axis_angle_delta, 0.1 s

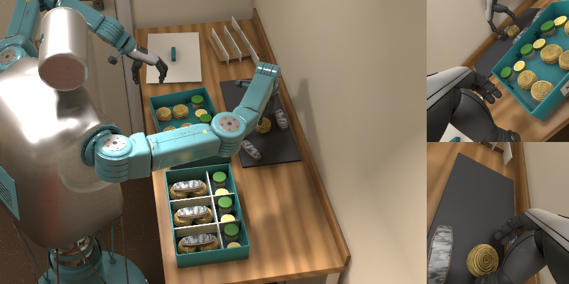R 661 -197 63, -22 -11 -97, 86 44 -24, 67, tips 15 6 124, 21 87 125, 4 88 125. L 458 140 118, 0 0 -100, -83 56 0, 63, tips 15 -8 125, 21 -86 125, 4 -86 125. Base. Camera -418 -1138 1386, 47 52 -71, 74 -67 0

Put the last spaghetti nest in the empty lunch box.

right position: 0.0 0.0 -0.3; rotation: -0.34 -0.32 0.88 0.1; gripper: 6.7; thumb: 0.0 0.0 0.0; index: 0.0 0.0 0.0; middle: 0.0 0.0 0.0
left position: 0.0 0.0 0.0; gripper: 6.3; thumb: 0.0 0.0 0.0; index: 0.0 0.0 0.0; middle: 0.0 0.0 0.0
